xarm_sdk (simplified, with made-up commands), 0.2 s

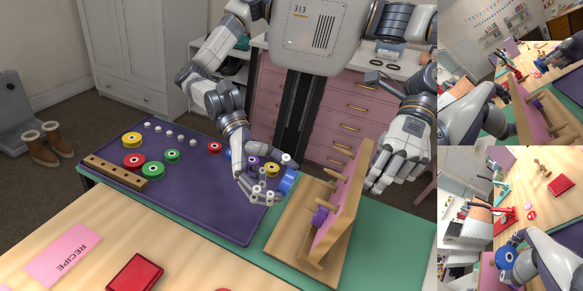R 678 85 166, 8 99 -11, 86 -13 -49, 51, tips 15 12 124, 24 78 125, 6 79 125, -10 42 56, -22 42 51. L 587 237 162, 28 -16 -95, -96 4 -29, 47, tips 15 -16 124, 24 -78 126, 7 -77 125, -10 -40 66, -21 -39 59. Base. Camera 1086 122 535, -73 -31 -60, -43 90 6
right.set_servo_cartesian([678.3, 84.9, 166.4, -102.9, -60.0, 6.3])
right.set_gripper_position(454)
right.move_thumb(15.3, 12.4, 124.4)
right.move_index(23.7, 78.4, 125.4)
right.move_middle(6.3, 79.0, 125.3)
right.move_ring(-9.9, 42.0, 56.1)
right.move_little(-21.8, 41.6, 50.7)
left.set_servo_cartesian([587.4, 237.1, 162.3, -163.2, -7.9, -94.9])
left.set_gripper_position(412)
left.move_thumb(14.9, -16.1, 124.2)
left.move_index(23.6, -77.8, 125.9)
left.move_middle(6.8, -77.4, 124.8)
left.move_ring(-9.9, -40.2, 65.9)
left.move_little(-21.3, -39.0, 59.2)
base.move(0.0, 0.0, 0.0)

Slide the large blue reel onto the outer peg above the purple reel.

right.set_servo_cartesian([679.7, 106.7, 159.5, -102.3, -60.1, 5.6])
right.set_gripper_position(323)
right.move_thumb(16.0, 24.2, 123.2)
right.move_index(23.6, 72.1, 125.2)
right.move_middle(6.3, 72.7, 124.2)
right.move_ring(-10.4, 41.5, 56.8)
right.move_little(-21.4, 41.7, 50.6)
left.set_servo_cartesian([587.1, 236.4, 162.4, -163.2, -7.9, -95.0])
left.set_gripper_position(408)
left.move_thumb(15.1, -15.4, 124.6)
left.move_index(23.6, -77.0, 125.9)
left.move_middle(6.9, -77.3, 124.8)
left.move_ring(-9.9, -39.8, 66.2)
left.move_little(-21.1, -39.1, 58.5)
base.move(0.0, 0.2, 0.0)
